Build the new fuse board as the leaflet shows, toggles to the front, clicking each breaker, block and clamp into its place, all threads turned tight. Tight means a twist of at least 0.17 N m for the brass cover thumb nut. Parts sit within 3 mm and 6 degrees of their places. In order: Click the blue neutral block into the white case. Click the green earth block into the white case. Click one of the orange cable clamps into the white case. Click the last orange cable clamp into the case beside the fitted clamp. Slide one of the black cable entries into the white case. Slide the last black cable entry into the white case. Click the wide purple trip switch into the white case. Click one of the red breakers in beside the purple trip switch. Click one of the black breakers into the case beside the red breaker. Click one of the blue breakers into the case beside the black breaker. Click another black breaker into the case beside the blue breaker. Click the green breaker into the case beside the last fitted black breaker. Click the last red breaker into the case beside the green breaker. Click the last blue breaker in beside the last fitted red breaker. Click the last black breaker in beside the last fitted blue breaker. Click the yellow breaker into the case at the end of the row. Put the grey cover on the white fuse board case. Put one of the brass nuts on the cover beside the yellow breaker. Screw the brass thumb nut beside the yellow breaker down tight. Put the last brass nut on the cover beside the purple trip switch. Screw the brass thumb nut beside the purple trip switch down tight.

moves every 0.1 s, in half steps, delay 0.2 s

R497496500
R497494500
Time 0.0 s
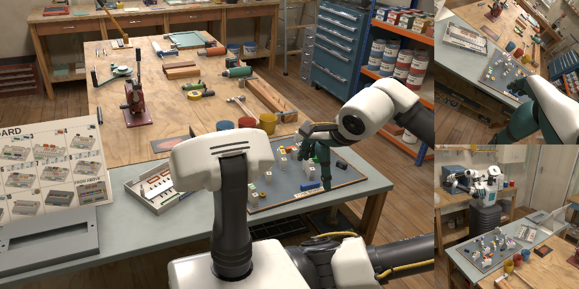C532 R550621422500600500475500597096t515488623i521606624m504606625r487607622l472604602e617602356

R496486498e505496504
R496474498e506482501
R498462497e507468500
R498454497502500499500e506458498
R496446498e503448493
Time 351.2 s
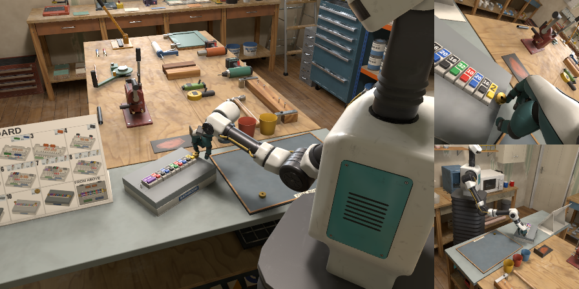C532 R482681530500600501429499570017t515525624i514572625m507543574r490540566l478539560e553645455

R449496536i500502501
R472496512i499505501
R499496491i499505501
R511494477i499503501
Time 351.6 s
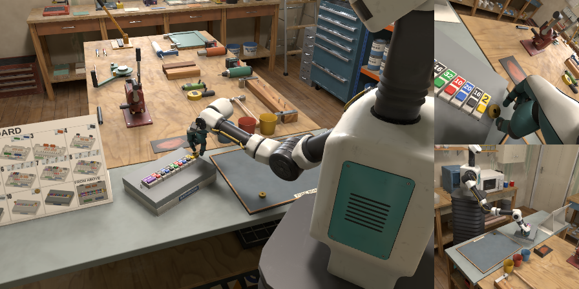C532 R475681537500600500429500570013t515525624i516563624m507543574r490540566l478539560e544637460

R506494474
R490496473t503500500i500501500
R482496474
R497498468t505502500
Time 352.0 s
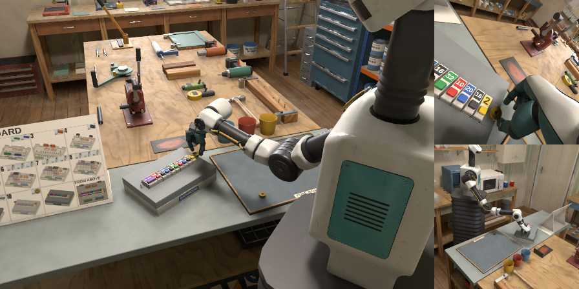C532 R475681535500600500429500570016t513525624i515568626m507543574r490540566l478539560e545639458

R516498464
R528498480t504504500
R526496499t500501500
R526498506t498500500
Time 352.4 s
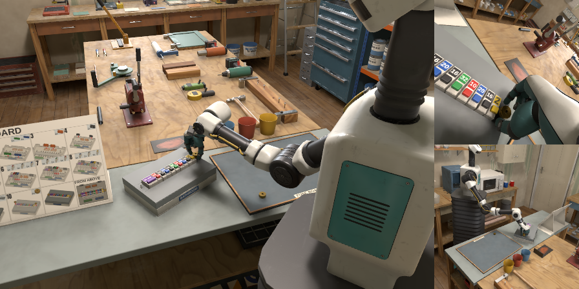C532 R475681529500600500429500570016t516525624i515568625m507543574r490540566l478539560e547643454

R530498504i500493499
R529498496i500491499
R524498493i501489499
R503496510i501489499
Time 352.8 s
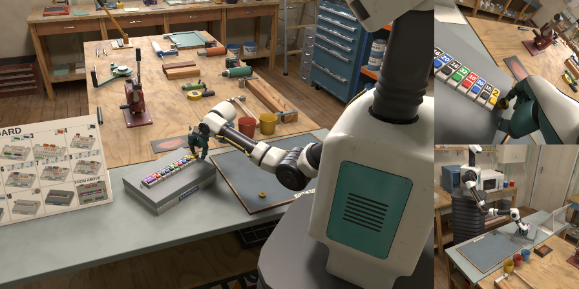C532 R479681530499600501429499570019t515526624i515575626m507543574r490540566l478539560e551644455

R478498535i502490499
R455496544i501494499
R449496536i500501500
R472496512i499504500
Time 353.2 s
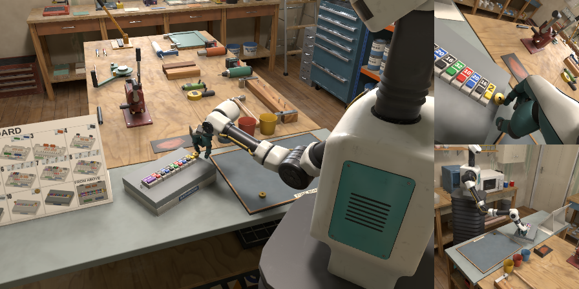C532 R480681533500600500429500570013t515526624i515565625m507543574r490540566l478539560e550643457

R499496491i499505501
R511494477
R506494474t503501500
R492496474
